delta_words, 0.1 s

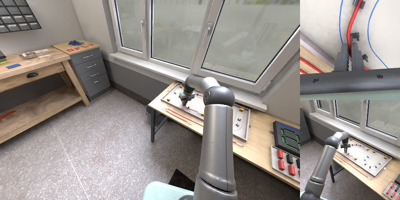R 285 625 636, 0 100 0, 97 0 26, 5. Base. Camera 657, 0 67 74, 100 0 0

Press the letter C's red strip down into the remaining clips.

R right 10 up 8 away 2 ccw 9 tipright 1 close 2 B500500500
